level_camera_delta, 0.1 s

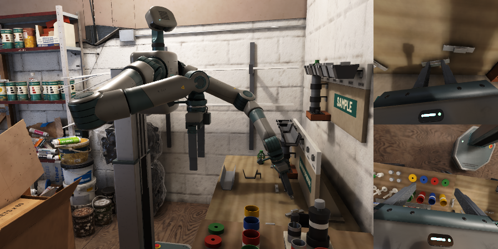R 27 299 955, 0 100 0, 22 0 98, 128. L 493 614 1404, 34 94 0, 0 0 100, 35. Base. Camera 640, -1 18 98, 100 3 0

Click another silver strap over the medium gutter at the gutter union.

R500500500500500500500 L490474501499497500490 B500500500
